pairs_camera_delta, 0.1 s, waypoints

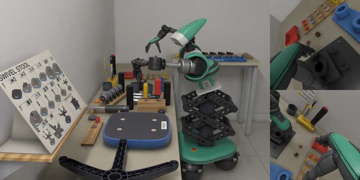R 163 -337 2521, 2 95 32, -100 -1 10, 96, tips 15 -12 123, 21 106 124, 4 106 125, -13 107 122, -28 104 102. L 38 -75 2454, 1 94 34, -9 33 -94, 96, tips 15 9 124, 21 -103 125, 4 -103 125, -12 -104 122, -28 -102 103. Base. Camera 777, -2 -95 -32

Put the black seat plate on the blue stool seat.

R: position x=+0 y=+0 z=+0 rotation rx=+0.0 ry=+0.0 rz=+0.1 | L: position x=+8 y=+23 z=+8 rotation rx=+0.0 ry=+0.5 rz=+0.1 thumb thumb_x=+0 thumb_y=+0 thumb_z=+0 index index_x=+0 index_y=+0 index_z=+0 middle middle_x=+0 middle_y=+0 middle_z=+0 ring ring_x=+0 ring_y=+0 ring_z=+0 little little_x=+0 little_y=+0 little_z=+0 | base forward=+0 left=-1 turn_left=+0.0
